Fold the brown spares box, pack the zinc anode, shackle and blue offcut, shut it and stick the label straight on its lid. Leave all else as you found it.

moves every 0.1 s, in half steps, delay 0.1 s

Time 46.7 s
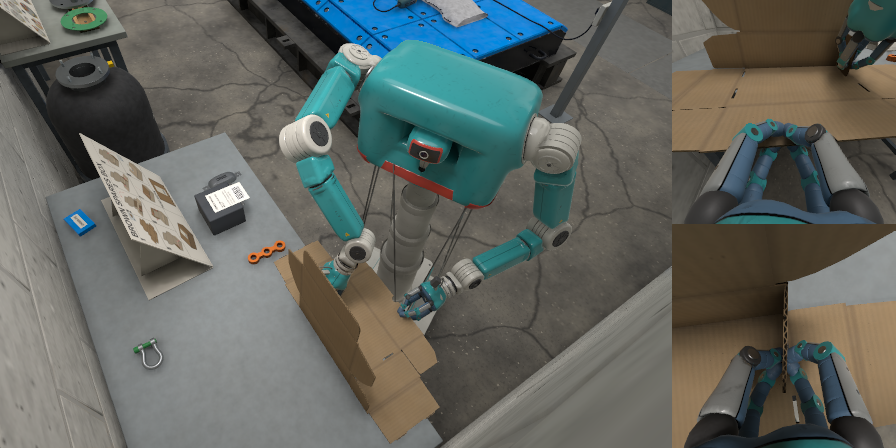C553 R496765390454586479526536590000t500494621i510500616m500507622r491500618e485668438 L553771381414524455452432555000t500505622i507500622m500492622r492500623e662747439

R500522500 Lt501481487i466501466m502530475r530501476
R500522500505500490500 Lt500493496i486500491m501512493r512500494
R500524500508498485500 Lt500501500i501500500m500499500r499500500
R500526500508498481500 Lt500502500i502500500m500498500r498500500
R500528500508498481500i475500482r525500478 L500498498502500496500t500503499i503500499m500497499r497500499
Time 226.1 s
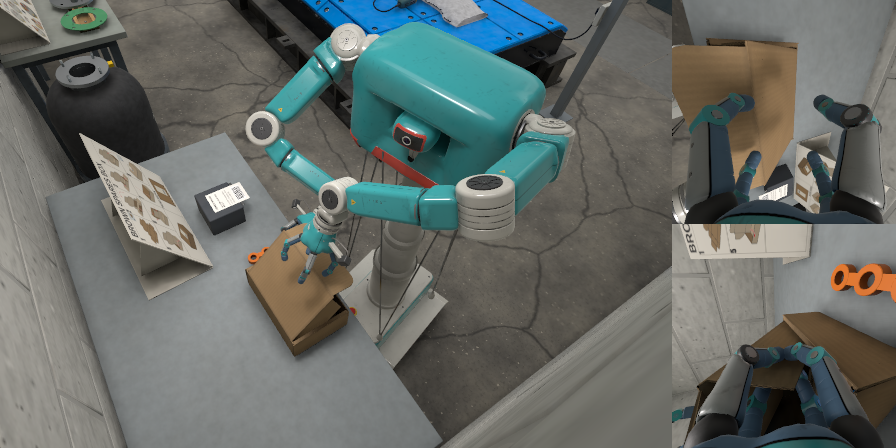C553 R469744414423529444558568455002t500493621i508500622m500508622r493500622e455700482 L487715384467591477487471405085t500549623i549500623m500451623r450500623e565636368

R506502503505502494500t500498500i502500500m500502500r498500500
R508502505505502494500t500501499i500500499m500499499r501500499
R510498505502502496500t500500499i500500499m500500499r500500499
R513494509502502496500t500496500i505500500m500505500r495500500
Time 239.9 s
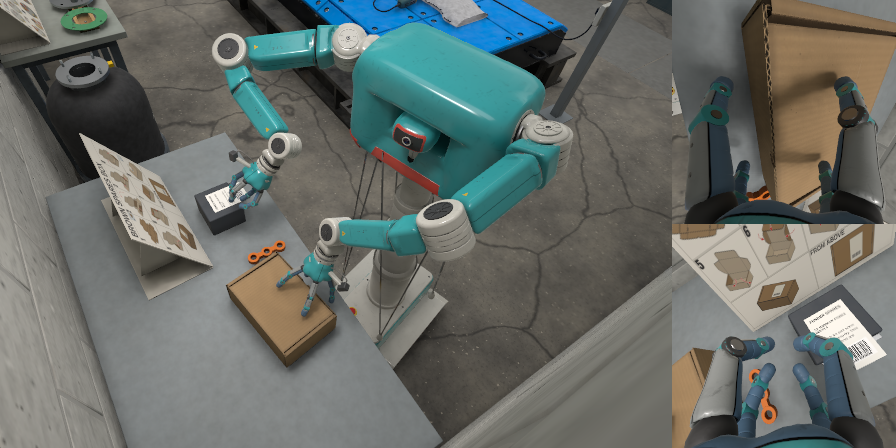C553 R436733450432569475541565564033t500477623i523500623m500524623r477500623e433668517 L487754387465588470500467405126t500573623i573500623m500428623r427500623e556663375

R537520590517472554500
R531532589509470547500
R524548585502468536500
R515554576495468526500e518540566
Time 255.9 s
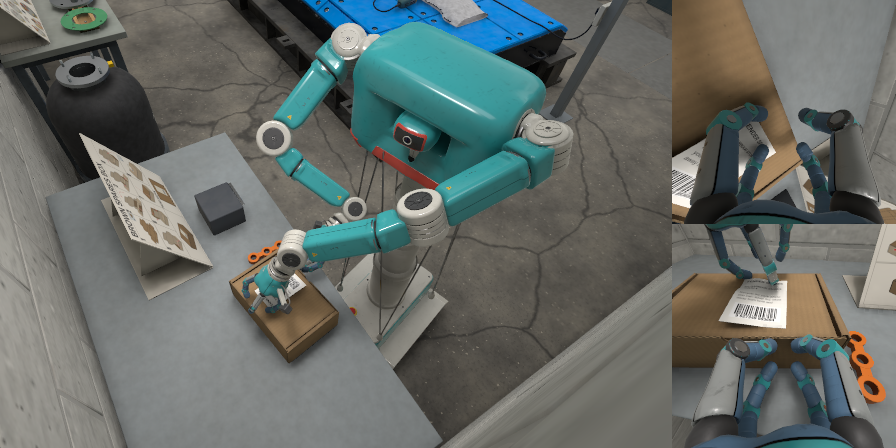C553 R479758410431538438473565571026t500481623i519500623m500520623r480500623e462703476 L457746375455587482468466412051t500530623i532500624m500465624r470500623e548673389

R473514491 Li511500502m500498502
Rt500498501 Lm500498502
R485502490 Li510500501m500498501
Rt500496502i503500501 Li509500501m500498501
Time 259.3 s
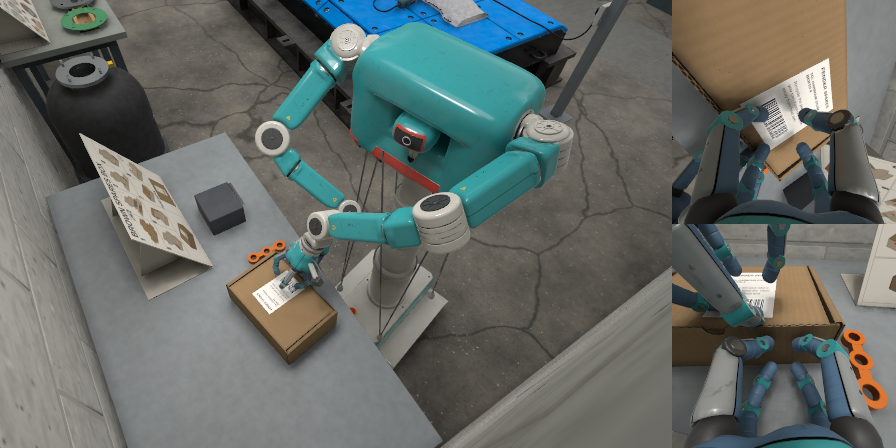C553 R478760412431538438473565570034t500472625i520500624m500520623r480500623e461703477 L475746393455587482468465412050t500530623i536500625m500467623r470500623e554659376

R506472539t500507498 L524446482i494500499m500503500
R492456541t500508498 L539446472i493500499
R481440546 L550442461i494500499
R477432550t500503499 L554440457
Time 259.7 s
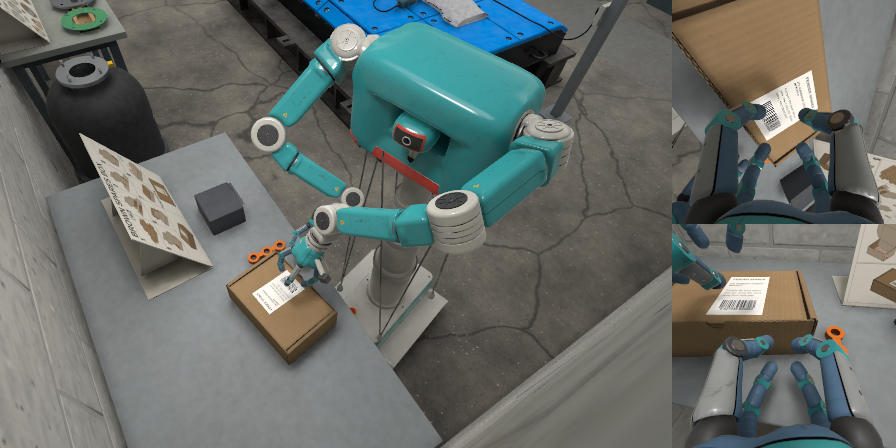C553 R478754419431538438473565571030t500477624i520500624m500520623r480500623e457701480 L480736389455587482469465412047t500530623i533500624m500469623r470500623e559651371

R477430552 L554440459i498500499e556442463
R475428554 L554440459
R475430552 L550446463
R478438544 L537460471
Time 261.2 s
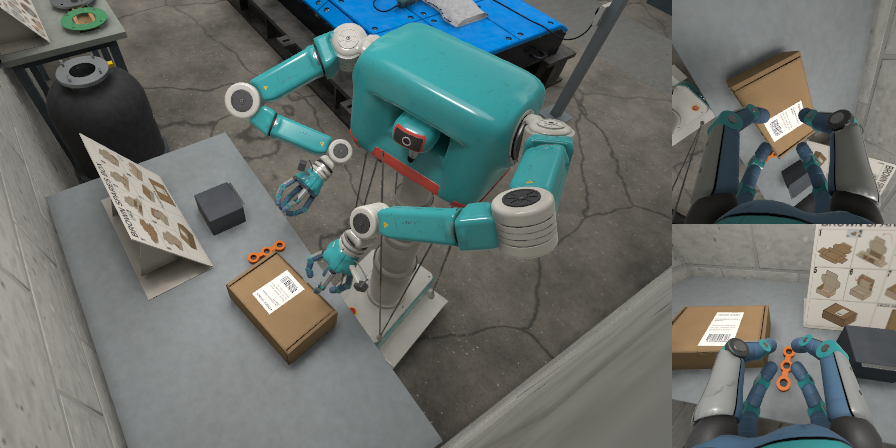C553 R469730438431538438473565571027t500480623i520500624m500520623r480500623e442685493 L497717375455587482469465412047t500530623i530500623m500470623r470500623e579634359

hold
R502496502t500499500i501500500m500501500r499500500 Lt500501500i501500500
R500490504t500491500i509500500m500509500r491500500 L500492502t500509500i509500500m500491500r491500500
R495484506t500482500i518500500m500518500r482500500 L500484502t500517500i518500500m500483500r482500500
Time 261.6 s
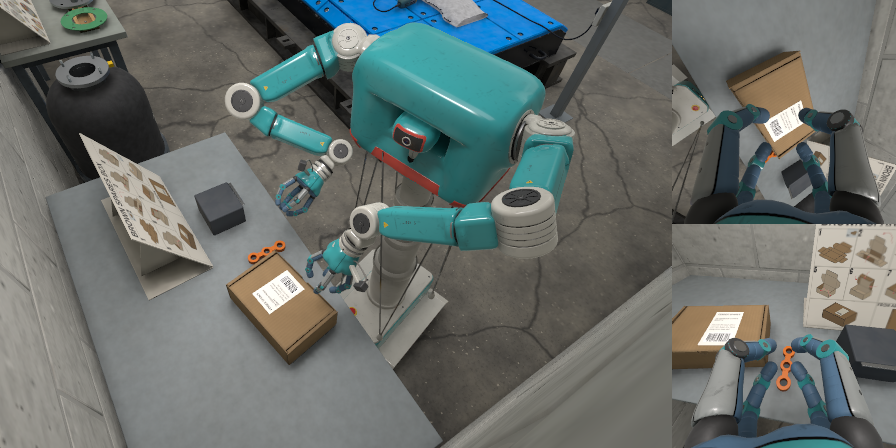C553 R469730438431538438473565571028t500479623i520500624m500520623r480500623e442685493 L497717375455587482469465412047t500531623i530500623m500470623r470500623e579634359

R493480509t500476500i525500500m500524500r475500500 L502478502t500521500i522500500m500478500r478500500
R491478511m500520500 L502478502i516500500
R491478511 L502478500
R491478509i505500499 L502478500
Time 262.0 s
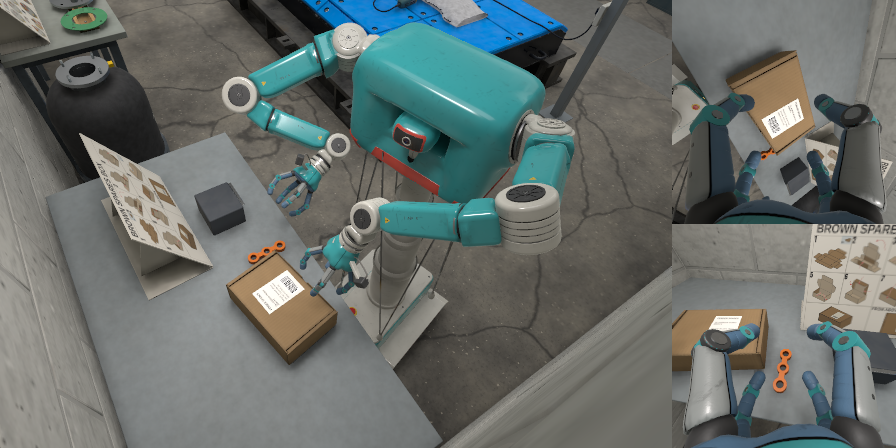C553 R467726440431538438473565571074t500456623i543500624m500543624r457500623e440682494 L497713375455587482469465412089t500552624i551500623m500449624r449500623e579632359

R495480510 L502480500
R495484508 L500484502i501500500
L500490502
R500496502
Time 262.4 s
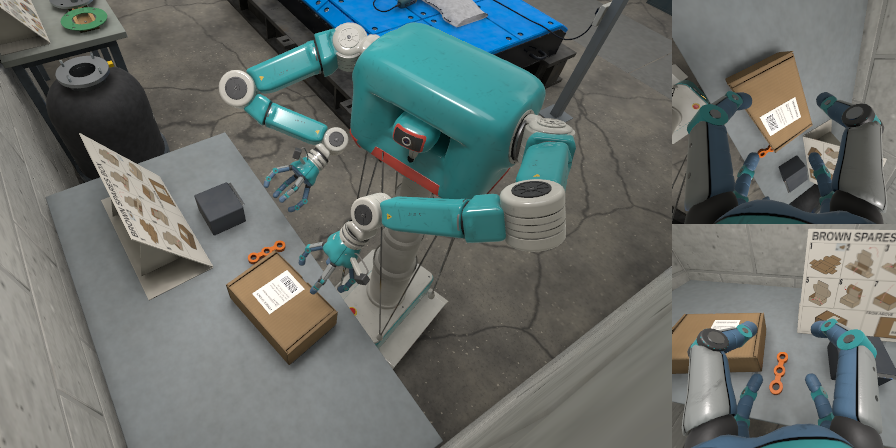C553 R466722441431538438473565570079t500454623i546500623m500546623r454500623e438679497 L497710375455587482469465412092t500553623i552500623m500447623r447500623e580630359

hold
hold
hold
hold
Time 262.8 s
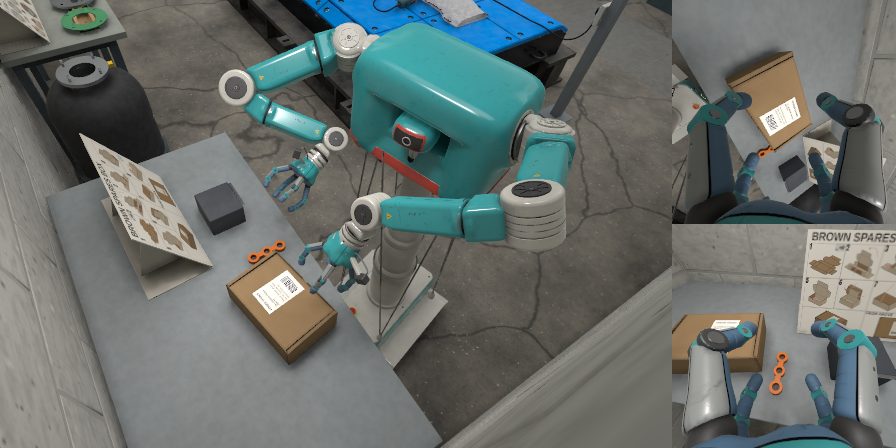C553 R466722442431538438473565570079t500454623i546500623m500546623r454500623e438679497 L497710375455587482469465412092t500553623i553500623m500447623r447500623e580630359

hold
hold
hold
hold
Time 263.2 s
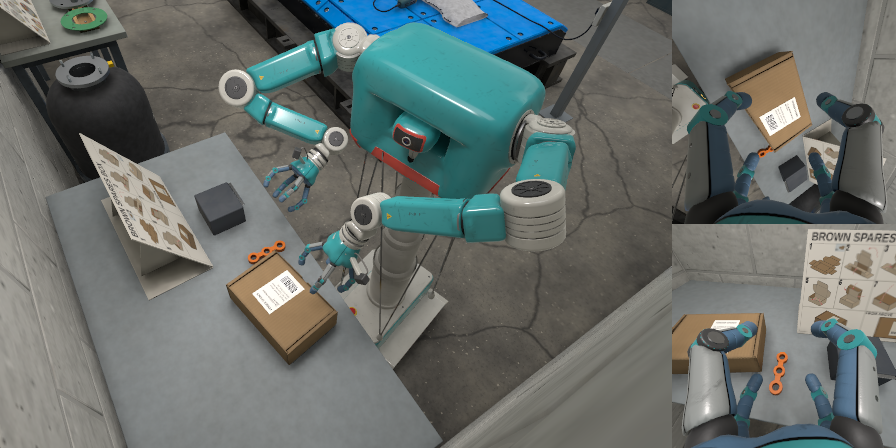C553 R466722442431538438473565571079t500454623i546500623m500546623r454500623e438679497 L497710375455587482469465412092t500553623i553500623m500447623r447500623e580630359

done
